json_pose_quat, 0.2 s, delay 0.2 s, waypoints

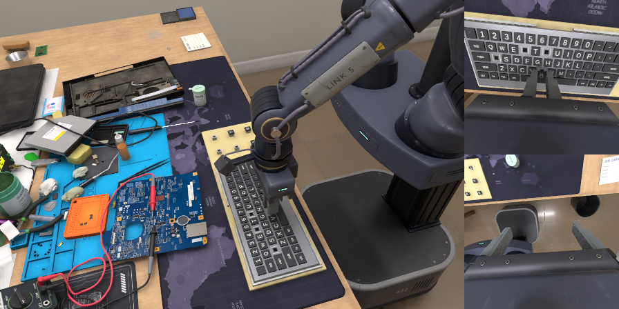R 392 -317 305, 0 0 -100, 0 -100 0, 110. L 480 215 45, 0 0 -100, 0 -100 0, 14. Base. Camera 634 619 596, -15 -71 -69, -97 26 -6
{"right": {"position": [0.392, -0.317, 0.305], "rotation": [0.001, -1.000, 0.000, 0.001], "gripper": 0.110}, "left": {"position": [0.480, 0.215, 0.045], "rotation": [0.001, -1.000, 0.001, 0.002], "gripper": 0.014}, "base": [0.000, 0.000, 0.000]}

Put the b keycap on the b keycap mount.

{"right": {"position": [0.392, -0.318, 0.305], "rotation": [0.000, -1.000, 0.000, 0.000]}, "left": {"position": [0.480, 0.215, 0.037], "rotation": [0.000, -1.000, 0.000, 0.000], "gripper": 0.000}}
